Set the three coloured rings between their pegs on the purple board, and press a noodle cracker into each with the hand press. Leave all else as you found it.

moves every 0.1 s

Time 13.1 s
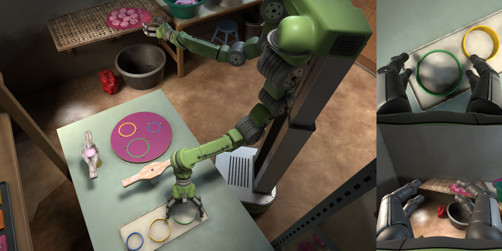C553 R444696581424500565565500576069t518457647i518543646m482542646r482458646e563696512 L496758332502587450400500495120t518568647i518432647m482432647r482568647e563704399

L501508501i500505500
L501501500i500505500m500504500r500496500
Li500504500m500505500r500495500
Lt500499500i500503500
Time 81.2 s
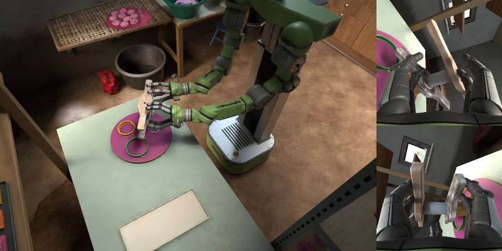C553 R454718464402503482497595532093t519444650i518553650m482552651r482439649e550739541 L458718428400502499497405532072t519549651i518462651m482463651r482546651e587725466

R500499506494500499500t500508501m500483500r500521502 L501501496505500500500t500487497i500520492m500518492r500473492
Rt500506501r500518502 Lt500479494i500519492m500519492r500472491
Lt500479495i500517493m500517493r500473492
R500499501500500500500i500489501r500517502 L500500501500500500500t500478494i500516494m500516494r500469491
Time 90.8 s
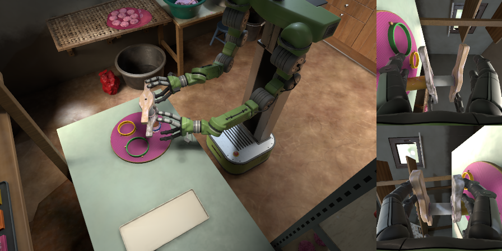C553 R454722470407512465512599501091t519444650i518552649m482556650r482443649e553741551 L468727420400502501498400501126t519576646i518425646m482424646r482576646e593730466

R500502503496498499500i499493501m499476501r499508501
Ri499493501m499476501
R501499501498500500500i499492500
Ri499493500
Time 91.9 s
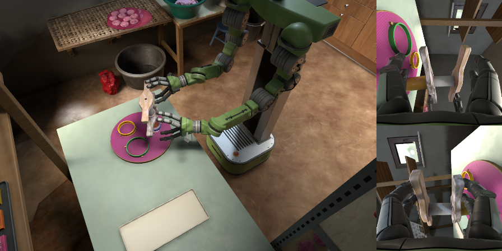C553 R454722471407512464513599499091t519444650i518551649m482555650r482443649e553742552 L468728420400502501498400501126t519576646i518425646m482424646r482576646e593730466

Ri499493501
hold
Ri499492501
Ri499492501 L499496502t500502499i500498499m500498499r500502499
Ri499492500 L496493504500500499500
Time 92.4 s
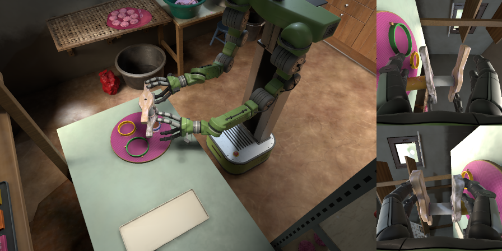C553 R453723470407512464513599499091t519444650i518552649m482556650r482443649e553742552 L468728420400502501498400501126t519576646i518424646m482424646r482576646e593730466

Rt500508501i499492500 L493491505500500498500t500504498i500496498m500496498r500504498
Ri499492500 L492491505499500497500i500497498m500497498r500503498
Ri499492501 L491492505499501497500t500503498i500497498m500497498r500503498
Ri499492501 L490493504i500497498m500498498r500502498
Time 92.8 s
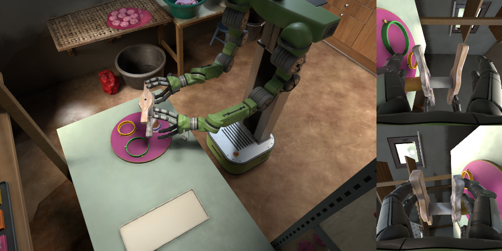C553 R453723470407512464513599499091t519444650i518552649m482556650r482443649e553742552 L464725422400505502495400501126t519580643i518421644m482421644r482580644e590727465

Ri499492501 L487495503i500498499m500498499
Ri499492501 L485498502
Ri499492501 L483500502
Ri499492501 L483500501
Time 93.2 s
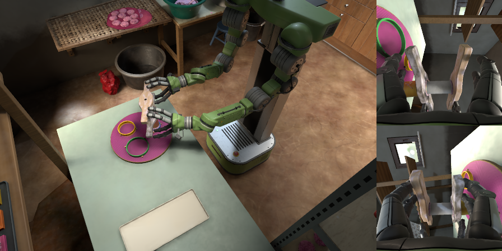C553 R453723470407512464513599499091t519444650i518552649m482556650r482444649e553742552 L458724422400506502494400501126t519581643i518419643m482419643r482581642e585726463

Ri499492500 L486499501t500494503i500506503m500506503r500496502
Ri499492500 L492499502
Ri499492500 Lt500495503i500506503r500496502
Ri499492501 L501499501i500499500m500504502r500497502
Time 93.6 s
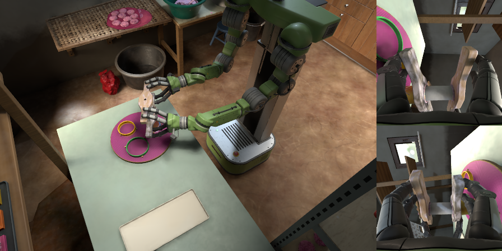C553 R453723470407512464513599499091t519444650i518552649m482556650r482444649e553742552 L453724423400506502494400501126t519575645i518423645m482424645r482578644e582725462

Ri499492501 Li500499500m500504502
Ri499492501 Lt500498501r500497502
Ri499492501 Lt500497501m500506501r500496502
Ri499492500 Lt500496500m500505500r500496501
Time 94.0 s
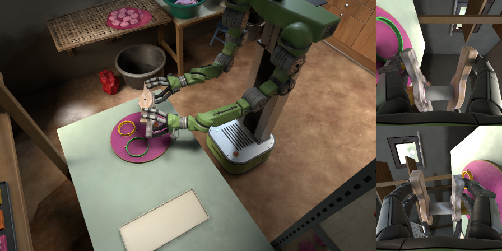C553 R453723470407512464513599499091t519444650i518552649m482556650r482444649e553742552 L453724422400506502494400501126t519573647i518422645m482428647r482574646e582725462

Lt500496500r500495501
Lt500501500m500498500r500495500
Ri499492501 Lr500496500
Ri499492501 Lt500498501i500508503m500506502r500497501
Ri499492501 Lt500489503i500518506m500518504r500488504
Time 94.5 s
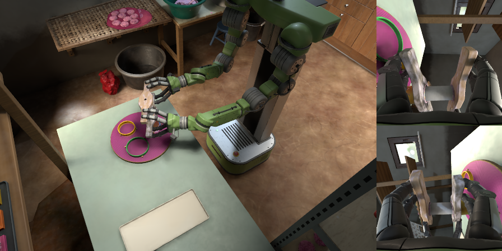C553 R453723470407512464513599499091t519444650i518552649m482556650r482444649e553742552 L453724422400506502494400501126t519571647i518424645m482431647r482569647e582725462

Ri499492501 Lt500482504i500527508m500527504r500477505
Lt500482504i500527507m500528504r500472505
R501498501t500509501i499490501m500477501 Lt500484503i500523505m500527503
Ri499487501m500477501 Li500519503
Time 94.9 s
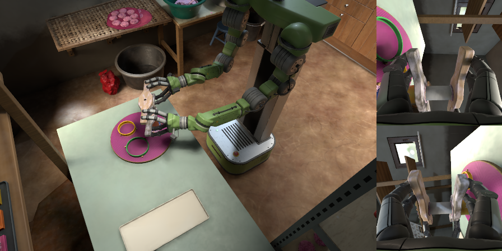C553 R453723471407512464513599500101t519442649i518559648m482560649r482442649e553742552 L453724422400506502494400501112t519563649i518435649m482437649r482563649e582725462

Ri499484501r500509501 Li500515503m500524502r500477503
Lr500477503
Ri499482502m500473502 L502499501
R502496501497499501500 L503498501499500501500
R503495501497499502500 L505497501499499503500
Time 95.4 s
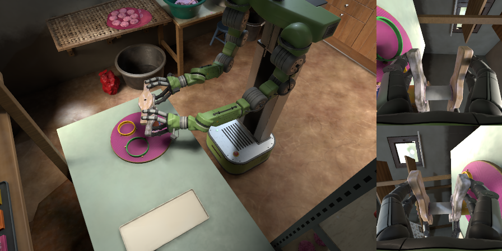C553 R453723471407512464512599500102t518441649i518560648m482561649r482441649e554742552 L454724422400506502494400501111t519562649i518436649m482438649r482562649e582725462

R504495500497498504500 L507497501499498504500
R505496500497498505500 L508497501498498505500
R505497500496498505500i499482502m500472502 L508498501498498506500
R504498500496499505500 L507500501498498505500i500512502m500524502r500479502
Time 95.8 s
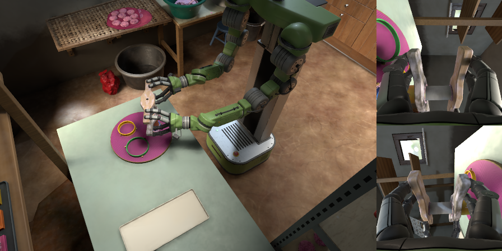C553 R455722470408506461506600499102t518441649i518560648m482561649r482441649e555743554 L456723422400499499501400502110t519562649i518436649m482438649r482561649e585728463

R504499500497499503500i499482502 L505501501498499504500
R503498501497499502500i499482502 L503499501
R502498501i499482502m500473502
Ri499481502
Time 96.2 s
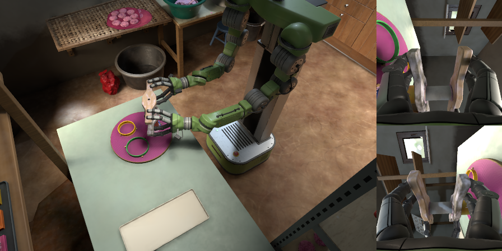C553 R456722470408502460503600498103t518441649i518560648m482561649r482441649e556745555 L457723422400496498504400502110t519562649i518436649m482438649r482561649e586730464

Ri499481502
Ri499481502m499472502
R501499501i499481502 L501501501
R500502501i499481502 L501505501
R500505501i499481502 L500507501
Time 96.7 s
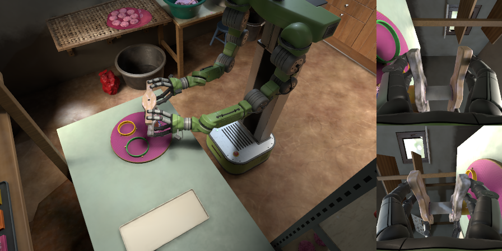C553 R455724470408502460503600499103t518441649i518560648m482561649r482441649e556745555 L457724422400496498504400502110t519562649i518436649m482438649r482561649e586730464

R500506501i498481502 L500508501i500511502m500525502
R501505501i498481502 L501507501
R501504500i498481502 L502506501
R501502500i498481502 L501504501
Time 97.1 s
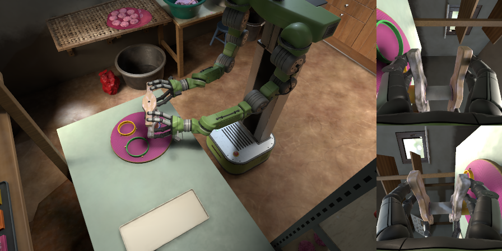C553 R455726470408502460502600498103t518441649i518560648m482561649r482441648e556746556 L457727422400496498504400502110t519562649i518436649m482438649r482561649e586732464

Ri498481502m499471502
Ri498481502m499470501 Lt499489502i500509502
Ri498481502m499471501
Ri498482502m499471501r499510502
R501499500499500499500t501507501i499491501m500486502r500505501 L501502501t500495501i500504501m500512502r500489502
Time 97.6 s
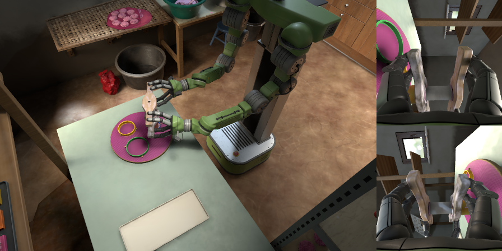C553 R455727470408502461503600499103t518440649i518559648m482560649r482440648e556746556 L457727422400496498504400502110t519562649i518437649m482439649r482561649e586732464

R501498500t500501500i500501500m500501500r500501500 L501501501t501500500i500501500m500501500r500500501
Rt500499500m500502500r500499500 L501500501t500501500i500499500m500499500r500501500
R501498501i500501500m500502500 Lt500501500i500498500m500498500r500501500
Rt500498501i500501501m500501501r500498501 Lt500502500i500497500m500497500r500501500
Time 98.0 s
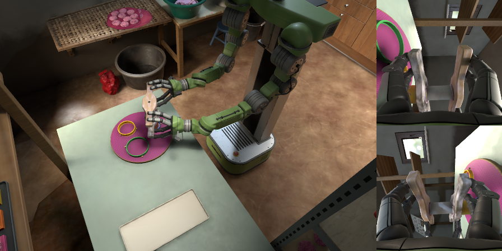C553 R455726470408502461503600498109t519438649i518563648m482564649r482439648e556746556 L457727422400496498504400503113t519564649i518435649m482437649r482564649e586732464

Rt500498500i500502500m500501501r500497500 Lt500502501i500497500m500497501r500502501
R500500501t500490499i500510500m500510498r500490500 Lt500509498i500489496m500490498r500511497
R500500500500502501500t500489497i500513497m500516493r500488497 L500498500500500500500t499511497i500489496m500489497r500512496
R498500500500505501500t500489497i500510497m500513494r500490497 L500498499501500499500t499510496r500509496
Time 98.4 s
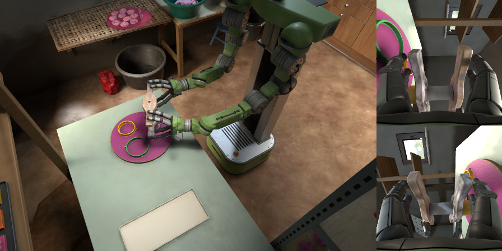C553 R455726470407501462502600498126t519428647i518574647m482576646r482428647e556746555 L457727422400496498504400503126t519574647i518425646m482427647r482574647e586732464

R496500500501509501500t500494497i500504498m500506497 L500498498i500496498m500494497
R494500500501512501500m500499500 L500498498501501498500
R494500500501513501500m500497502r500498499 L499498498502501497500r500501499
R496500500501510501500 L500498498
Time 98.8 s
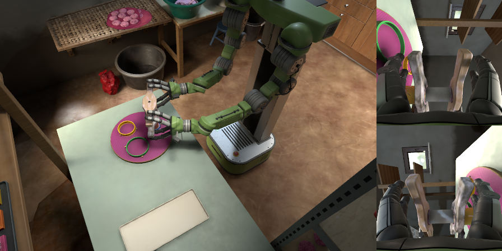C553 R452726470403501478501600499126t519423645i518576645m482577645r482424645e553746549 L457727421400500499500400500126t518578645i518423645m482423645r482577645e585730463

R499499500500505501500
L501500501r500501500
hold
hold
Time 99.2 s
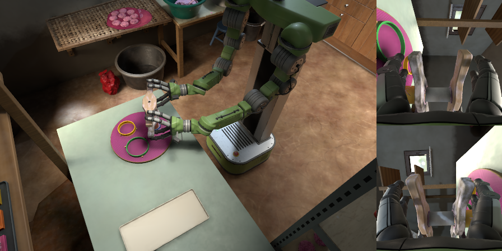C553 R452726470402500480500600499126t519423645i518576645m482576646r482424645e552746547 L457727421400500499500400500126t518578645i518423645m482423645r482578645e585730463

R501499502500502500500t500507501i500495501m500494501r500504501 L499499501500502500500t500492502i500504502m500504502r500495502
R501499502500504500500 L498499501500503499500r500494502
Rt500505501r500503501 Lt500494502i500504502
Rt500504501i500494500m500495500r500506501 Lt500499500i500504501m500504501r500495501
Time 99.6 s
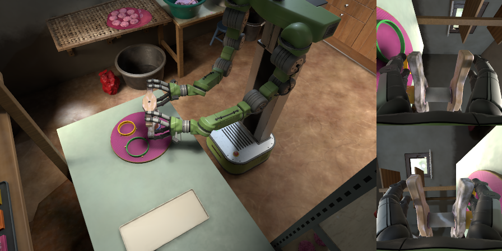C553 R452726471401500483500600499125t519430646i518571647m482570647r482427646e552745546 L456727421400501502499400500126t518571647i518427647m482426646r482572647e584729462

Rt500504501m500495500r500506501 Li500505500m500506500r500495500
Rt500504500i500495500m500495500r500506500 Lt500497500r500495500
Rt500503500i500495500m500495500r500505500 Lt500496500i500504500m500504500r500496500
Ri500495500m500495500r500504500 Lt500496500i500504500m500505500r500496500
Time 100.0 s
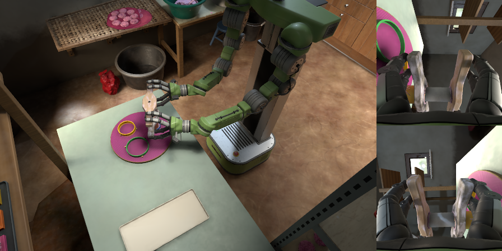C553 R452726471401500483500600499113t519435647i518564647m482564647r482435647e552745546 L456727421400501502499400500119t518567647i518433647m482433647r482566647e584729462

Rt500502500i500495500m500501500r500505500 Lt500497500i500504500m500505500r500496500
R501498501t500503500i500501500m500501500r500505500 L501498501t500497500i500504500m500505500r500496500
R501491501t500503500i500501500r500505500 L501491501t500497500i500504500m500504500r500496500
R501485500t500504500r500505500 L501484500t500497500i500504500m500499500r500496500
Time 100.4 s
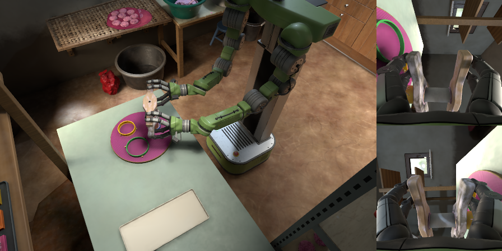C553 R452725471401500483500600499111t519438647i518565646m482566646r482441647e552745546 L456725421400501502499400500111t518563647i518436647m482436646r482561647e584729462

R501480500t500503500r500505500 L500479500t500497500i500499500m500501500r500496500
R501481500t500503500r500505500 L501480500t500497499i500499500r500496499
R501487500t500502500r500499500 L501487501t500497500i500501501m500502501r500496500
Rt500502500r500499500 Lt500497500i500502501r500501500
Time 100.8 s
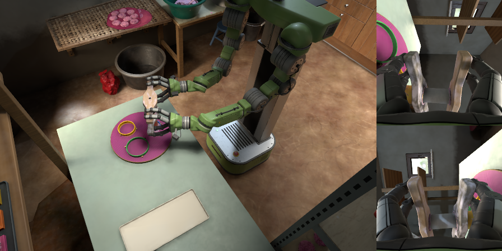C553 R452719470401500483500600499108t519441647i518566646m482567646r482442647e551743544 L456720421400501502499400500111t518559647i518433646m482433646r482558646e584726461

L501498501t500497500m500503501
Rt500498500i500496501m500496501r500502500 Li500502501m500502501
Rt500504501i500486503m500487503r500512501
Rt500511501i500476503m500476503r500521500
